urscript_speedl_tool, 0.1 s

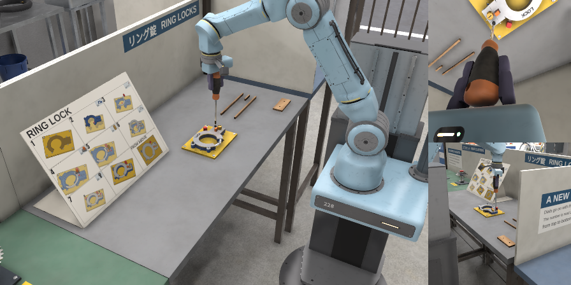R -7 634 1301, 2 100 -4, -78 -1 -63, 33. Camera 1679, 0 55 83, 100 0 0

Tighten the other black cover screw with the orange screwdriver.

speedl(in_tool([0.031, -0.012, -0.002, 0.07, 0.05, -2.18]), a=5)
rq_move(173)
